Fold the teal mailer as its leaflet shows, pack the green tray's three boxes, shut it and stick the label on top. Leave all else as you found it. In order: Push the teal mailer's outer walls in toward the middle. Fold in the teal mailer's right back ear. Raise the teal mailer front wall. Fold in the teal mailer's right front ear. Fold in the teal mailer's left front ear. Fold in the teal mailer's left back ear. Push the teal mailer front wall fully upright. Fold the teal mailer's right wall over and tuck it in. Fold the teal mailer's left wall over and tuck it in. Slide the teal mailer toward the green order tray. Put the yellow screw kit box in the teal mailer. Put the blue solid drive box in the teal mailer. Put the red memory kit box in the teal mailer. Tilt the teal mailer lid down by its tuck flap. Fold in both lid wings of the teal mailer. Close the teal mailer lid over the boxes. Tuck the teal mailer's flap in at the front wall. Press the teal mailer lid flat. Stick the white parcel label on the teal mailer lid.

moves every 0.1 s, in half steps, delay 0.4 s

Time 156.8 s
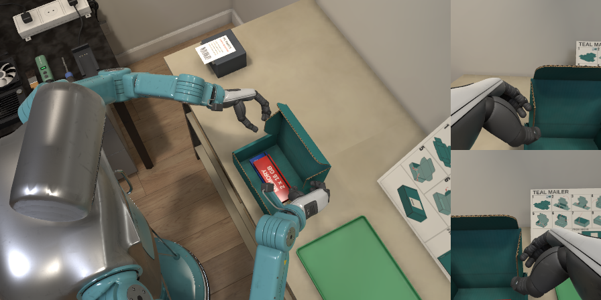C562 R528757356489575566599500517030t515525624i521571625m504569625e487750256 L501756407547575453429500430029t515475624i521430624m504432625e400751440

R545496496516476490500 L523496536498524484500
R539500510517478494500 L531498525494522483500
R529500520519478497500 L533500513490522482500
R516502531518476499500 L535502497490524484500
R507502535516476500500 L532502486490524486500
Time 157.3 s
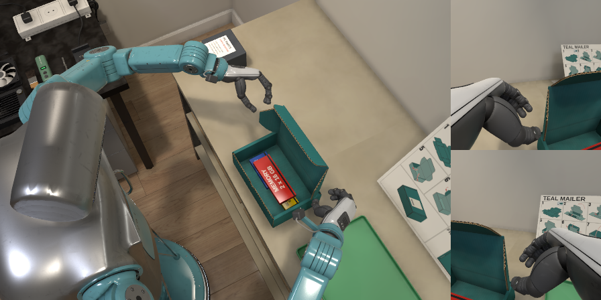C562 R540755349476573564591493542029t515525624i521569625m504569625e491742249 L503755421538573443413507450029t515476624i521432625m504432625e394742449

R503500525510484501500 L520502487493516491500
L507500493
hold
hold
R496504512503490505500 L508504489492508503500
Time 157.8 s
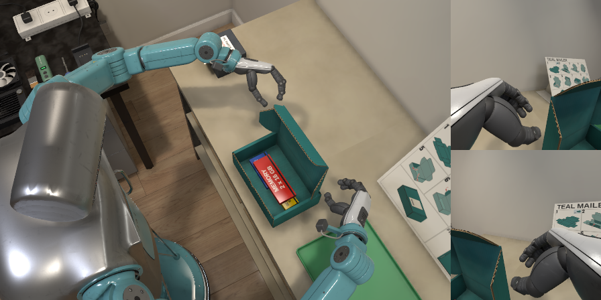C562 R546755355463562569580483558029t515525624i521569625m504569625e494744259 L511755423534563430406516469029t515476624i521432625m504432625e401743447

R490504525506480511500 L513504480485518504500
R484504530508478513500 L510504473484520502500
R480502525508480513500 L504504470484516498500
R479502521508484511500 L500502470486514498500
R479502519510486512500 L500502470486512498500
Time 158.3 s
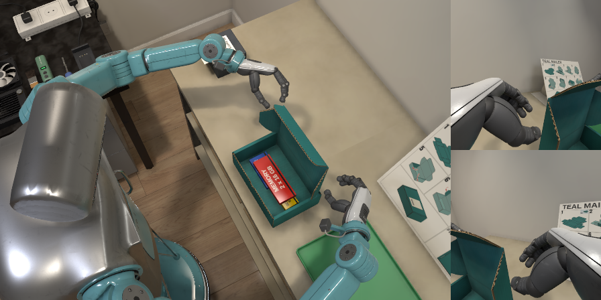C562 R545755357458560568577483562029t515525624i521569625m504569625e494744262 L512755421532560426405517473029t515476624i521432625m504432625e403744445

R481504520508488511500 L504502470488512498500
R485502522507488509500 L508502473488510500500
R490500515505492505500 L507500483492506501500t502500500
L503500494498502500500
R498500502t502501501 L500500498
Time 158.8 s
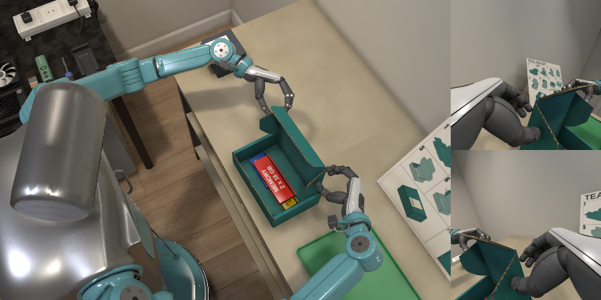C562 R540755363440549564567486573029t514524624i521569625m504569625e496745272 L513755413520549415402514485029t514476624i521432625m504432625e410746440

Lt502499500
R497502504500502500500t502500500i500497500m500498500 L501502496i500502500m500503500
R489506506503508494500i500495500m500495500 L502506488501496494500t501499500i500504500m500505500
R481510507505516491500t501499500i500495500 L503508480504492488500i500504500
R480508511507524495500i500495500m500495500 L505508480501484492500i500504500m500505500
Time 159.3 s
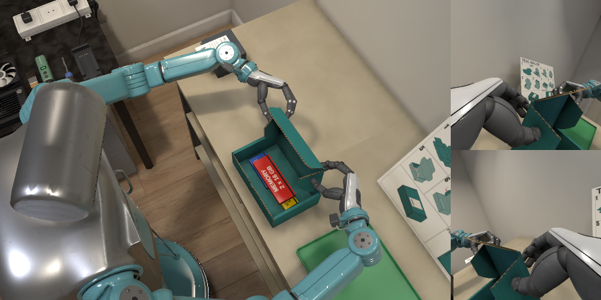C562 R537755366435544562563486576029t514524624i521569625m504569625e496745276 L514755410515544412402514490029t514476624i521432625m504432625e413747438

R488504514506528501500i500500499m500495500e473526464 L507504483497476495500i500504500m500505500
R492502515505530505500i500501500m500495500 L508504487494470499500i500504500m500505500
R494502511505532505500m500495500 L506502489494468499500i500505500m500505500
R497500508505530505500t501503499m499500500 L503500492494470499500i500499500m500505500e470504510
R497500504503524505500t502518496i499491497m500496498 L503498494494474499500m500505500e477500509
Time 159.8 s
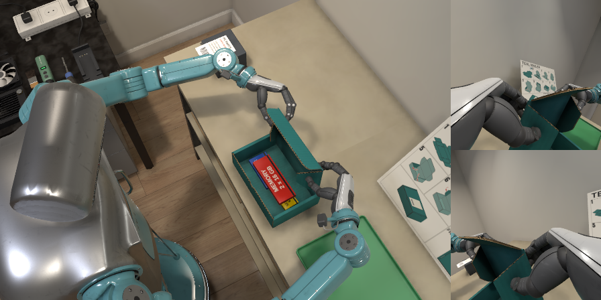C562 R535756367443544570570481569026t514523625i521564626m504564625e492750272 L515756407523544413403519484025t515476624i521436625m504437625e410750437

R495502503504516501500t504532489i499481493m500492496 L501502496497484495500t501498500i500500499m500501500
R496504501505510497500t506540483i499476489m501487493 L497504495499492494500t502483496i499511497m501505497
R496504499t504530486m501488494 L498504498501496496500t504468489i499521492m501509494
Rt503524489i499480491m501488494 L500502500t505459482i499526488m501513492
Rt502524489 Lt503470485i499522489m500512493
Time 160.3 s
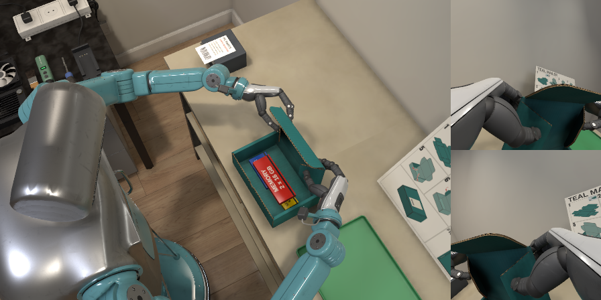C562 R535756370461539583585482549022t514525624i521564625m504560625e487754264 L517756405545540420411518459021t514476625i521438625m504443626e403752438

Rt501522490i498481492m500488495 Lt503473487i499522489m500512495
R498502500501500496500t500519492i497485494m499490496 L498502500502500498500
R487502494508500485500t500523489i495483492m499490495 L487504494508500487500
R474504486514500474500t499528486i492483491m499490495 L474508484512500473500t503471486
R464510481517500468500i494482490 L465514477515500468500
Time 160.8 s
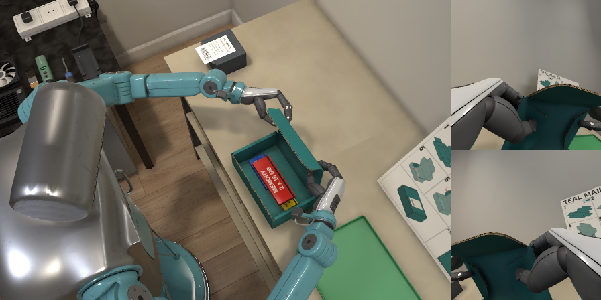C562 R535757370465538586587480544001t517539621i523556623m506554623e485755263 L517757404549538421413521456001t516463622i520446623m504448623e401754437

R460512480517498468500i492482491m500490494 L463518477516500470500
R460518480514498470500 L463524477516500472500
R460524480514500472500 L463528477514500474500
R462530480514500474500 L463534477512500473500
R464534481514500474500 L465538479514500474500
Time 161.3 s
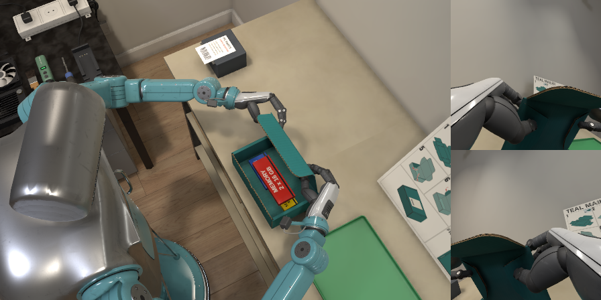C562 R530758368471536589583463542001t519537622i528554623m505552623e478760261 L513757402555536424417538458001t515464622i520447623m502449623e396757436

R468538483514500474500 L468542481514500476500
R472540484512498475500m499487493 L472546482512500475500
R476544486512498475500e462514523 L476550484512500475500i500518490m504513492
R479544489511500477500e475508517 L480550487511500477500
R489530492508500485500t505529486i496486492m503484491e489504508 L489534492508500487500
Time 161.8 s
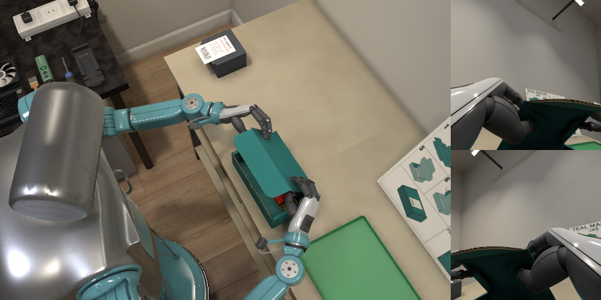C562 R520763363480531593570438535001t516538622i524553623m506554624e460771265 L503763397563531429430563465001t514464622i520449623m501448624e386771415

L498518498i500516491m504516491
R504506499
Rt508531485i495489494m504483491
Lm499514493
R502500498497500504500t506523491i494491495m503487494 L502500500t504478491i500511495m498510496
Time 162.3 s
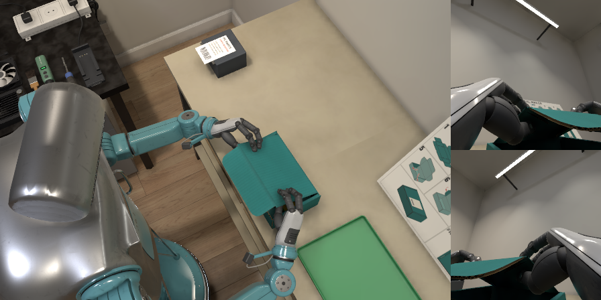C562 R514772360486524596554421527002t512536622i524550622m501556624e450775271 L497772394569524432446579472002t511465622i520451622m501445624e385776398

R505490497493496507500t501507498i497497498m500496498 L502490500499502508500t501493498i500503499m499503499
R505478493487492508500t499499500i500500499m499501500 L500480500500506514500t500501500i500499500m501500500
R512474488481488507500t499499500i502500500m499502500 L499474508505512519500t500501500i500499500m501499500
R517472480477484505500t500498500i501501500m499503500 L497474522511516522500t500501499i500498499m501498499
R520472473475480505500i501501500m499503500 L491472535511518522500t500501499i500498499m500498499
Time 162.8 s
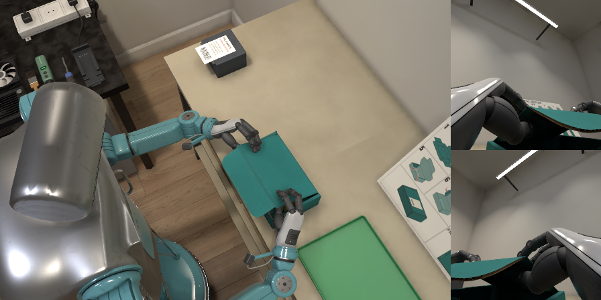C562 R514772359486524596555421528002t513535623i526549622m503556624e450775270 L497772394569524432445579472001t512465623i520450622m507447624e385776398

R522472463475482505500t501495500i501507500m500508500 L482472542511518522500t501505500i500493500m500492500e493454602
R521474451471492504500t503492501i497514502m501510501 L473474545515508524500t502508501i500486502m499489501
R518470444467504501500t503492501i494518502 L471480544517498525500t503507502i501485503m499490501
R518454448469512502500t502496501i493515502m502505501 L481490536516494518500t502503501i501490502
R518438460471516502500t501500500i494507501m502502500 L498504530516494512500i501496501m498497500
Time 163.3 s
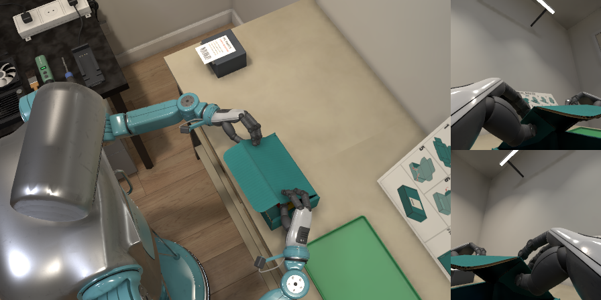C562 R517767356473539588554430547010t511531623i527554623m501558624e462769259 L496767397556539427430570483009t512469623i520446623m508443624e384771416

R515432480473518502500i498499501 L521524537523494509500m498499500
R504434501476520501500i500496500 L538538546529492510500m498499500
R490440529478520501500 L542544546533492511500
R481446550477520503500 L542544542533492511500
R474452569475520503500 L550546529535492511500
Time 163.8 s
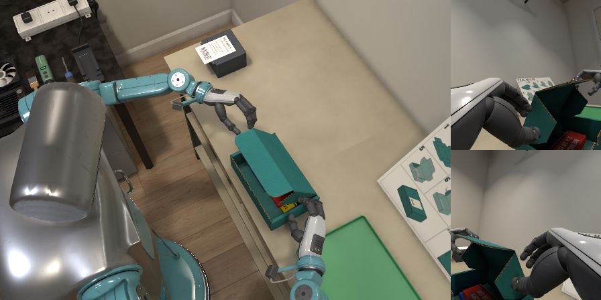C562 R522757342475561575558447562032t514524624i521573625m503569625e474752239 L490764408547558433418557492029t515476624i521431625m506432625e378759435

R470458583473524502500 L559546514535492513500
R463470592473526502500 L567546496536490513500
R454482592472526500500 L569546482537490511500
R448494592472524500500 L549530481525494508500
R446502593471524502500 L520512491
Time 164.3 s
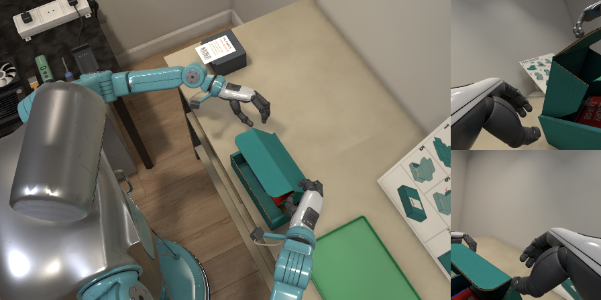C562 R519742351487577563569462562029t515525624i521569625m504569625e487741241 L501776419544579456413549502029t515475624i521431625m504431625e389755439

R444506595469524502500
R444506593472522500500e507448647
R463502561480514499500e507450592
R487500522e503474535
Re499494504
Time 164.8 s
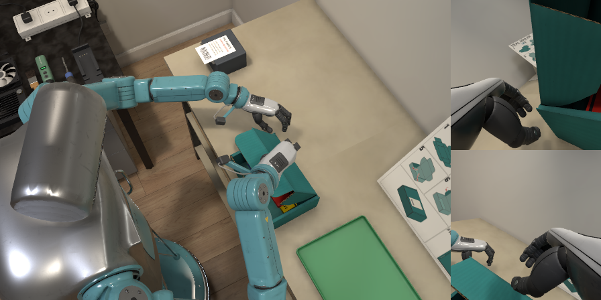C562 R508739374497590543582477552029t515525624i521569625m504569625e498743280 L515786418538590479409540508029t515475624i521431625m504431625e403756435

hold
R500502500500500500500
hold
R496504497503500496500t500495500i500505500m500505500 L497502495
R485516490506498489500t500492500i500507500m500508500e503506478 L488508486502498500500
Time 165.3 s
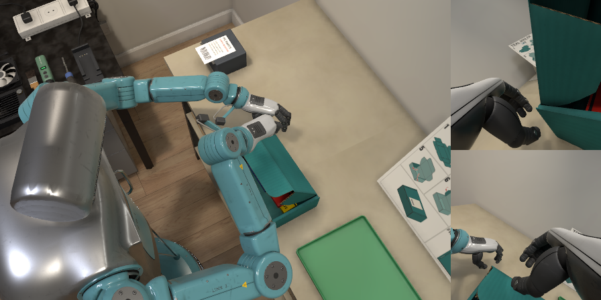C562 R500740387502595530588484545029t515525624i521569625m504569625e498734301 L515785418538590479409541508029t515475624i521431625m504431625e403756435

R476530484509498481500i500507500e501516468 L481512477
R472542482511498477500e495530465 L484512471500498500500
R470552484513500478500e487540466 L489512476
R470560484514500476500 L496508487
R472562486514500476500
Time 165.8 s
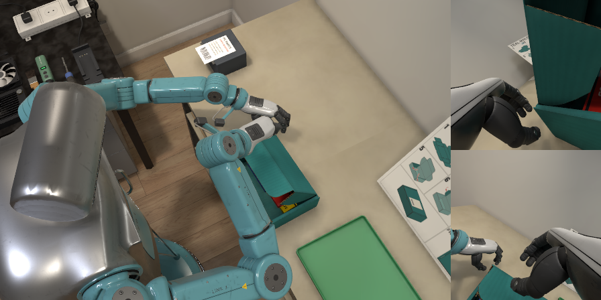C562 R499741386505595531587480545036t515521624i521573625m504573625e499735299 L513786417538590479409540507029t515475624i521431625m504431625e402757434

R479560491511500477500
R492552497509500481500t501499500
R504544503506500487500
R511536506505500493500t501500501e496506487
R519528509502500498500
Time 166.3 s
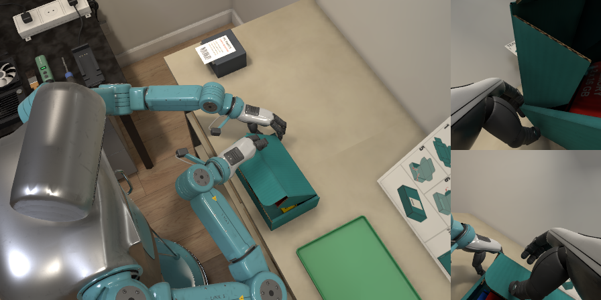C562 R492754382525587542580457542045t515517624i521577625m504577625e495745290 L511789412538590480409540506029t515475624i521431625m504431625e399760432

R525518512500500502500
R526514514497500506500t500502500
R526512514495500507500t500503500
R524510514494500511500
R519508511494500511500t500504499
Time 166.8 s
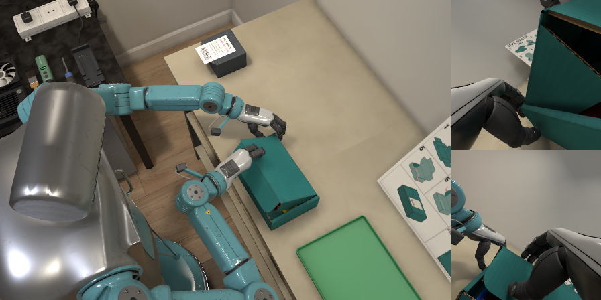C562 R493765383534582547575446539047t515515625i521577625m504577625e492749285 L511789412538590480409540506029t515475624i521431625m504431625e399759432

R511506506
Rt500506499 Li500504499
Rt500508499 Li500505499
Rt500508500
R502506500500500500500t500509500 Li501506499
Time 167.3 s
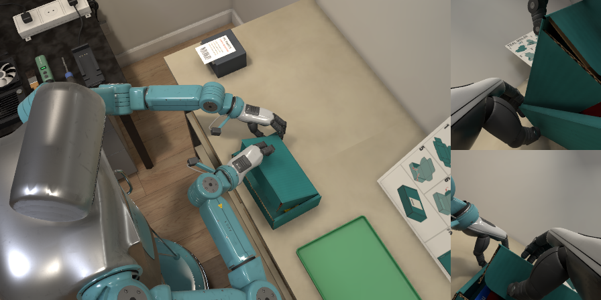C562 R498768386527586543579455542049t515513625i521577625m504577625e493748286 L511789412538590480409540506030t515475624i521428626m504431625e399759432

R498518498497500506500
R498528500495502509500t500509499 Li501507499
R505530505494502511500
R511528510494500511500t500506499m501500500e503498507 Li501508498
Rt502509500i500497500m500497500e503496505
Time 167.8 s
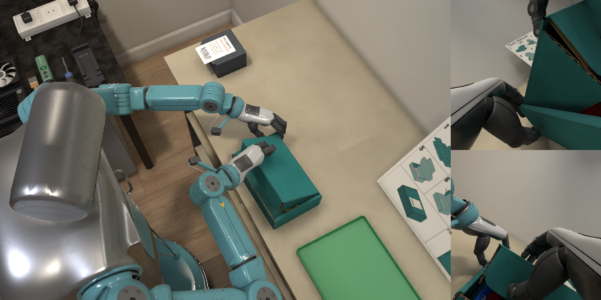C562 R499768386526587543579456542048t515514624i521577625m504577625e493748286 L511789412538590480409540506030t515475624i520428626m504431625e400759432

R506510503t503513500i500496500
Li500508498
Rt503515499
R502506500497502504500t502509500i500499500m500498500 Li500509498
R494506497494502511500t500501500i500500499m500499500
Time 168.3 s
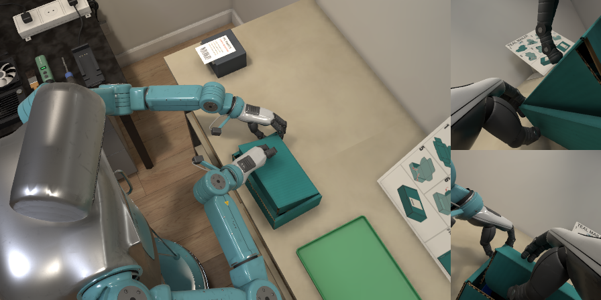C562 R499774386519590539582464544054t513509624i521577625m505581625e493748287 L511789412539590480409540506030t515475624i521429625m504431625e400760432

R489508494489500519500t500499500i500501500m500501500
R487508494485500520500t500498500i500502500m500501500 Li500507499
R486508496484502516500t500499500i500503500m500501500
R486510496484502516500t500499500i500503500m500501500 Li500504500
R484512496482502516500t501495500i500510500m499505500 Li500502500
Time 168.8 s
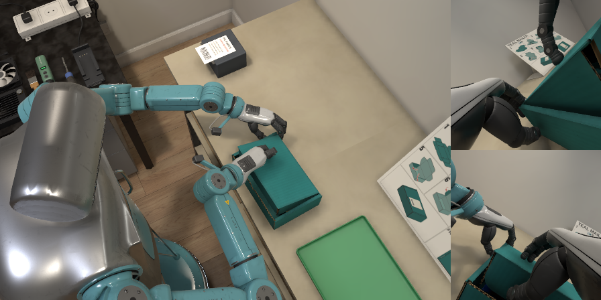C562 R498774386516591538583467544054t513509625i521575625m505581625e493748287 L511789412539590480409540506029t515475624i521432625m504431625e400759432

R487514494482502516500t501497500i500511500e503490521 Li500499500
R486516496484500514500t502500500m499503500 L501498504i500498500
R490516497487500508500 L508494513i500497500
R492514497487500506500m499498501 L515490520i500496501
R494512499487500504500 L517488525i500496501
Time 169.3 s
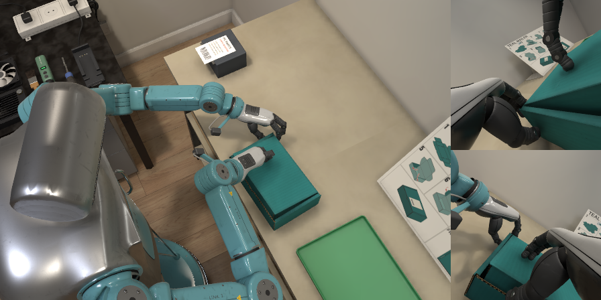C562 R494776384504597524587485546064t513505625i521580625m505588625e493747292 L511789412538590480409540506026t515475624i521437625m504431625e399759432

R496510499492502501500m499496501 L513490520
L506494511
R498506498498500502500m500495500
hold
Rm500494500
